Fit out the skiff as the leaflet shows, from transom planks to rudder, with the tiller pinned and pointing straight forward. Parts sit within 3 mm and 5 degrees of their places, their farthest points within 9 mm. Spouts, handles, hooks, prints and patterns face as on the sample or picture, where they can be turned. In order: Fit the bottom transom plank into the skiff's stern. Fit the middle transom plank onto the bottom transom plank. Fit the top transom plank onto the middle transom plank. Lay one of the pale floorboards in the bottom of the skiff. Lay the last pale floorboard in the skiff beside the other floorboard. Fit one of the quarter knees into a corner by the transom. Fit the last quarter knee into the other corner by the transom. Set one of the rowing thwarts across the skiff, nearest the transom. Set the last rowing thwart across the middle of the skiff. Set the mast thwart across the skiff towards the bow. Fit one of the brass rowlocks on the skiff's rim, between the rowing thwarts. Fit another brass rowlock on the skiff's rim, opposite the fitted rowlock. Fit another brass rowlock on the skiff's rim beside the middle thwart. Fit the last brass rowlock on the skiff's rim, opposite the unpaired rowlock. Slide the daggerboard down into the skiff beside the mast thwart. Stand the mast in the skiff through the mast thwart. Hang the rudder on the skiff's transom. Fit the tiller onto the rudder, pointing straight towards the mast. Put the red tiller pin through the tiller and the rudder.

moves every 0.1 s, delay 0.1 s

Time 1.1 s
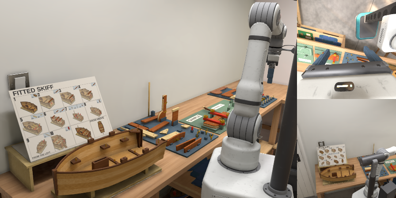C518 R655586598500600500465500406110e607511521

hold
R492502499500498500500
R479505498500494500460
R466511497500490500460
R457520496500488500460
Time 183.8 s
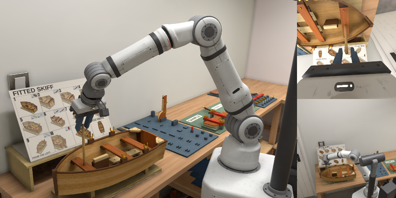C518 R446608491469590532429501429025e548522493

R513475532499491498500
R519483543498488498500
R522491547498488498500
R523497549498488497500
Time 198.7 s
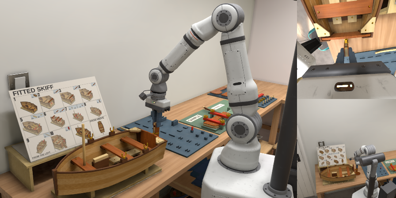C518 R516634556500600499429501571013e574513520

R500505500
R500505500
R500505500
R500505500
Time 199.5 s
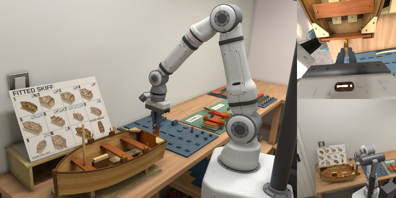C518 R516636556500600499429501571013e573513521

hold
hold
hold
R500500500500500500517
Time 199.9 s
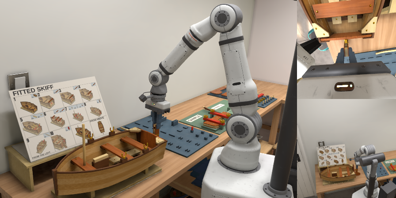C518 R516636556500600499429500571013e573513521

hold
hold
hold
hold
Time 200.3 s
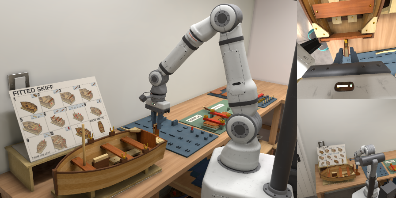C518 R516636556500600499429500571027e573513521

hold
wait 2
R500495500
R500489500
R500483500
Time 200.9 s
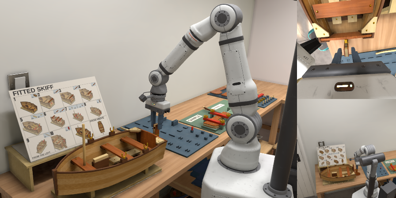C518 R516635556500600499429501571030e573513520

R500481502500501500500
R496480508499507501500
R492481516498513502494
R488490526498516503500
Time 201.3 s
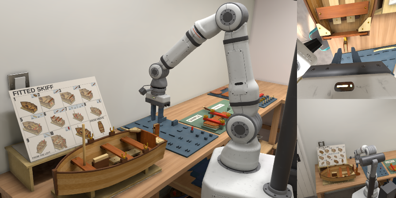C518 R515627557499600499432500573030e577512518

R485501533498518503500
R484509536498518503500
R484513535498518504500
R484515534499518505500
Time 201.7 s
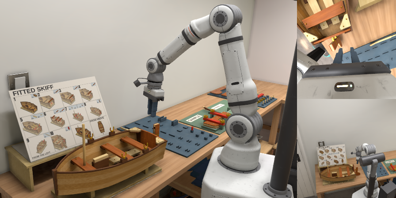C518 R509626570495600496453501588024e572514525

R485516533499518504500
R485517533499518504500
R485518533500518505500
R486519532500518505500
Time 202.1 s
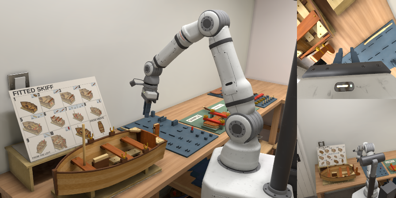C518 R503633585488599496478501598024e564519536

R486519532500519504500
R485520533501519504500
R486520532501518504500
R487521531501518505500
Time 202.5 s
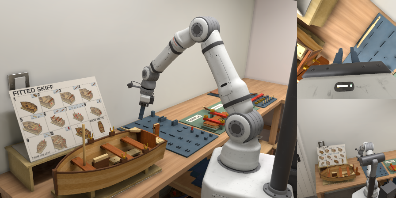C518 R496642599481598501506500600024e558526546

R486521532502518505500
R486522532502518504500
R487523531502518504500
R488524530502518504500
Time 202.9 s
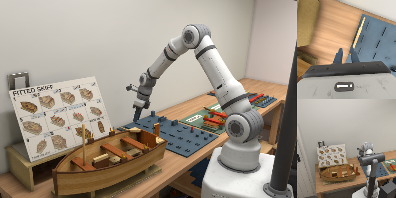C518 R490651612476597508532500595024e552534555

R488524529503518504500
R488524527503517504500
R490524523503515504500
R494520516502511503500
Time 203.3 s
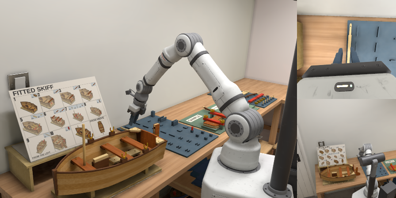C518 R485662625474595518556500583024e546544563

R497514508501507501500
R499509502
R500506500501501500500
hold
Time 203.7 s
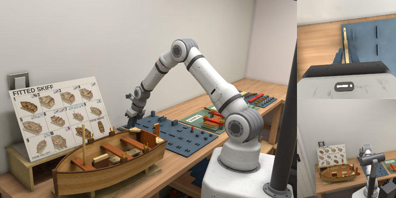C518 R483669629474594522565500576024e543550566

hold
R501500499
hold
hold
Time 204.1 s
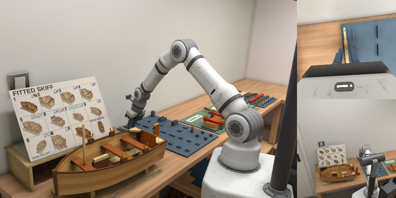C518 R483669629474594523565499576024e543550566

R500499500
hold
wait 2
R500508500500499500500
R500514500500498500500
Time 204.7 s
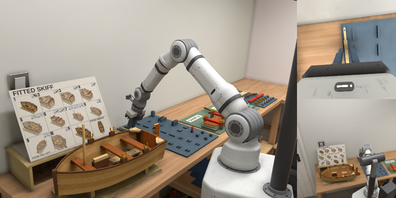C518 R483669629474594523565499576024e543550566

R500514500
R500508500
hold
hold
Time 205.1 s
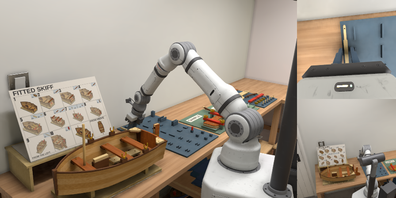C518 R483674629474594523564499577024e542553568

R500500500500500500476
hold
hold
hold
hold
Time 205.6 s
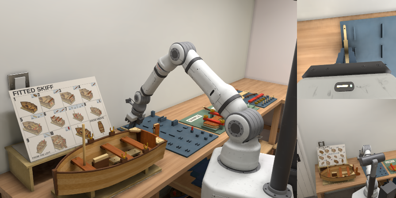C518 R483675629474594523564499577012e541553568

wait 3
R500495500
R500490500500499500500
R500487499500494500500
R500486498500488500500
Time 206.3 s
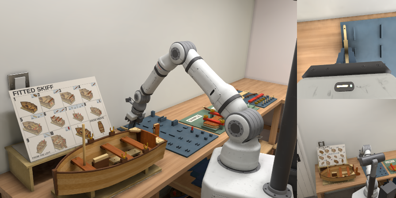C518 R483673629474594522564499577011e542552567

R500485497500484500500
R499483496500482500500
R499483495499481500500
R499483493499481500500
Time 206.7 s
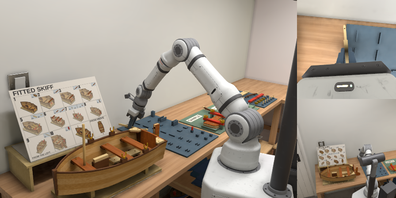C518 R483666628469594516545499589011e545548566

R500483492500481500500
R500484491500480500500
R500485490500480499500
R500485489500481499500
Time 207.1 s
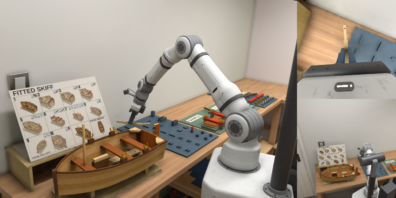C518 R482659625466594506518500598011e548545565

R500485488499481500500
R500486487499481500500
R500486487500481500500
R500486486500480500500
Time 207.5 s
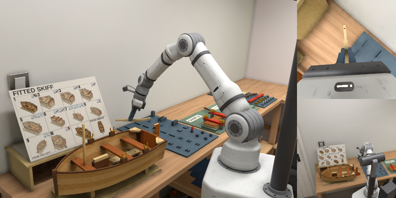C518 R482653620466594496489500599011e549543564

R500487486500480500500
R501488486500481500500
R501488485500481500500
R501488485499481500500
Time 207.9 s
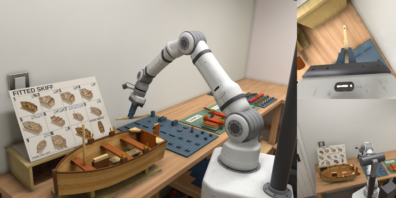C518 R483647614468594487461500592011e550540562

R500489485499481499500
R501490484500481499500
R501490483500480500500
R502490484500480500500
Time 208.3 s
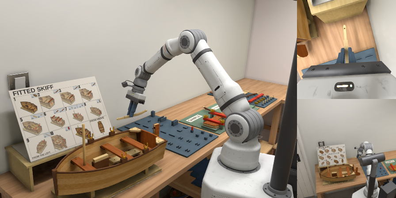C518 R483642607474594479437500578011e550539559

R501490485500481500500
R501490484500481500500
R502491483500481500500
R502491483499481500500
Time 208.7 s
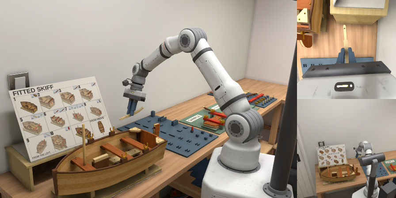C518 R484638600481594472417500556011e549537557

R502492483499481500500
R502492484500480500500
R502492484500480500500
R502492483500481500500
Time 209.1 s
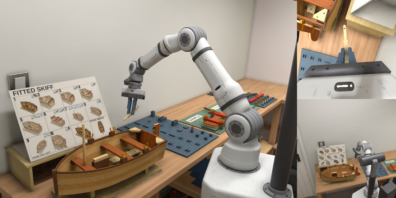C518 R485635593490594468405500530011e548536554

R502493483500481499500
R502493483500481499500
R502493484500481500500
R503493484500481500500
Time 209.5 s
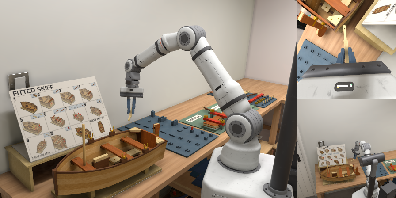C518 R485631586500594466400500501011e547534550

R502493483500481500500
R502494483500481500500
R502494484500480500500
R503494484500480500500
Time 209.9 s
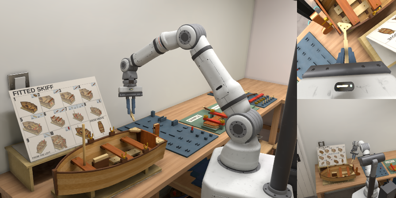C518 R486629579509594468404500473011e546532546

R502494483500481500500
R502495483500481500500
R502495484500481500500
R503495484500481500500
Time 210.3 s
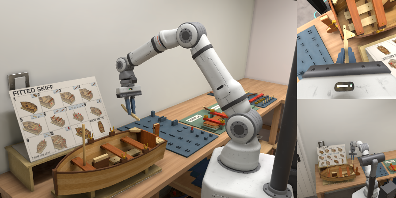C518 R487626572518594472416500447011e546530541

R503495483500481500500
R503496484500481500500
R502497484500480500500
R502497484500480500500
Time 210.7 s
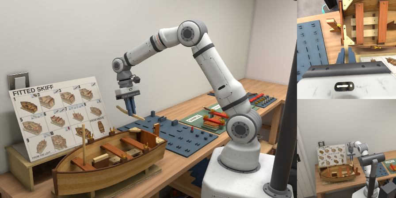C518 R489625565525594478434500425011e546528535

R502496484500481500500
R502497484500481500500
R503498484500481500500
R503498484500481500500
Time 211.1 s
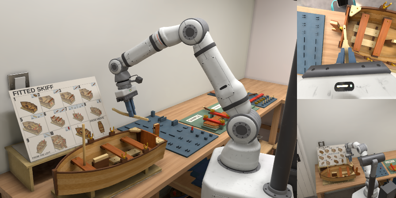C518 R489623558530594486459500409011e546526530

R503498484500481500500
R502498484500481500500
R502499484500481500500
R503500484500481500500
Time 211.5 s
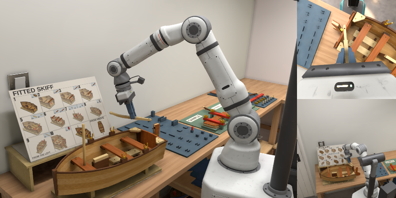C518 R490623551533594496486500401011e548524524

R504501484500481500500
R504501484500480500500
R504503484499480500500
R504504485499481500500
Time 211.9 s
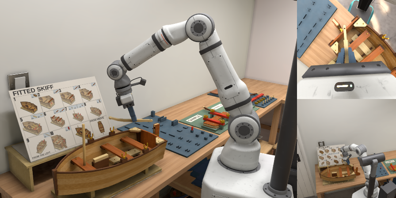C518 R492623544533594505515500401011e550521519

R505506486500481501500
R506508488500481501500
R507511491500481500500
R507513494500481500500
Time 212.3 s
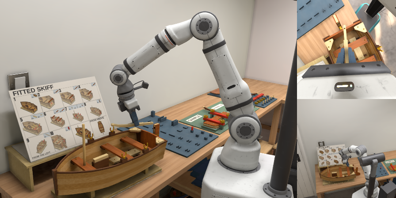C518 R494626538529595514543500410011e553519514

R507514498500481500500
R507513502500483500500
R506511504500488500500
R504508504500492500500
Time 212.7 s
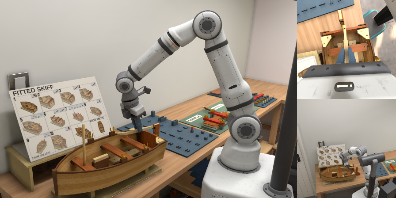C518 R497632537525595521566500425011e554519513

R503505503
R502504502
R502503502
R501501501
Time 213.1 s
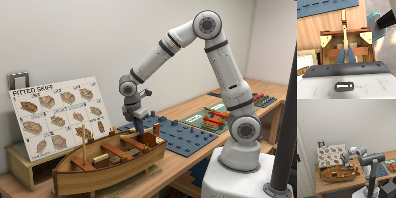C518 R498635539523595523571500430011e554519513

hold
hold
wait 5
R501500501
R503500502
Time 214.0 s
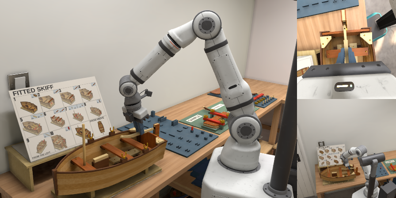C518 R498635539523595523571500429011e554519513

R504500503
R504500504
R504500504
R504500504
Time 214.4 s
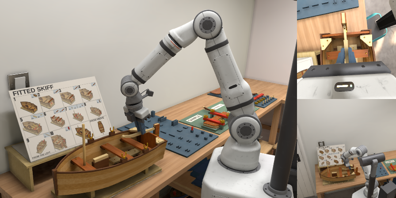C518 R500635540523594523571500429011e555518513

R505500505
R505500505
R505501505
R504501504
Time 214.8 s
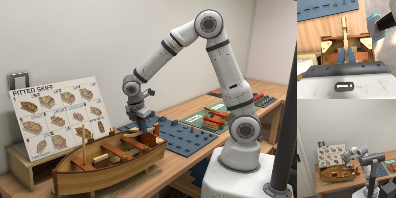C518 R502635542523594523571500429011e556518514

R504501504
R505501504
R505500504
R504500504
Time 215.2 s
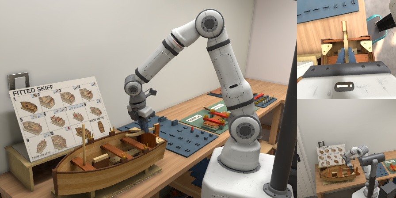C518 R504635544523594523571500429011e557518514

R504500504
R504501504
R505501504
R505500504
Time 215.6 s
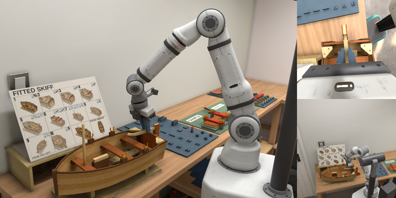C518 R505635546523594523571500429011e558517515

R504500504
R504501505
R504501505
R504500504
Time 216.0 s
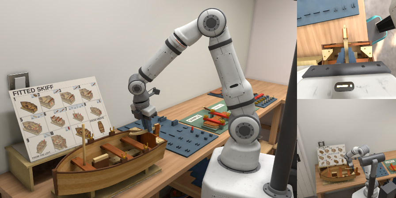C518 R507635547523594523571500429011e559517516

R503500503
hold
hold
R500500500500500500500
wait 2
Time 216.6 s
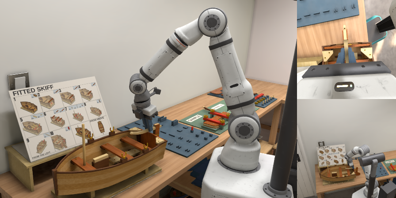C518 R508635548523595523571500429011e560516516

hold
R500500500500500500514
hold
hold
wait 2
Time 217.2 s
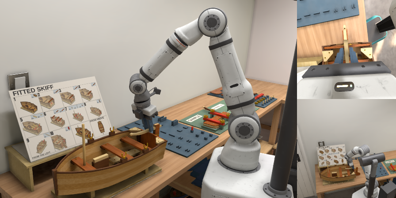C518 R508635548523595523571500429023e560516516

hold
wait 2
R501493501
R503486502500501500500
R508479509499506501500
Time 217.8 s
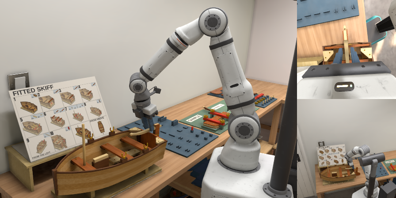C518 R508633548523595523571500429025e561516516

R513477517498513502500
R520484527498517503500
R526492534498519503500
R528499537499519503500
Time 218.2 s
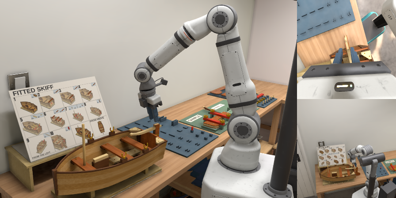C518 R515626557523596516556500417025e568514517

R528502537499519503500
R528505537499519502500
R527507537499519503500
R527509537499519503500
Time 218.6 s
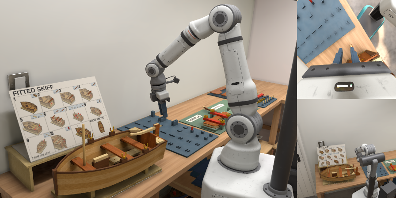C518 R527627573522597507530500405025e572514523

R527509537500520503500
R527510537500519503500
R526512537501519504500
R526513536501519503500
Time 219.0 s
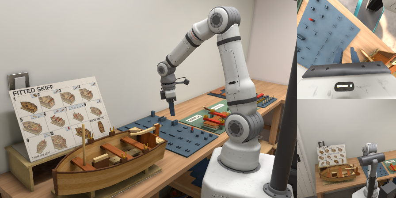C518 R538631589518598500501499400025e574515532

R526513536501519503500
R525514537501519503500
R526515537501519503500
R525517536502519503500
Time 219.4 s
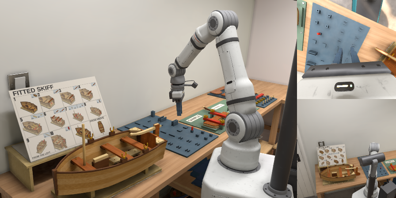C518 R549637605512599496473500404025e575519543

R525518535502519503500
R524519535502519503500
R525520536502519503500
R524522535503519503500
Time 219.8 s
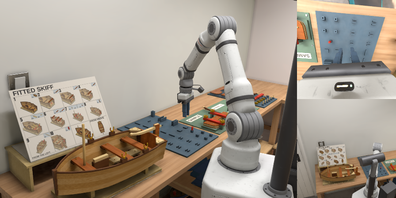C518 R560645620506600495447499415025e578524556

R523524533503519503500
R520528529503519502500
R517530525503518502500
R511526516502513501500
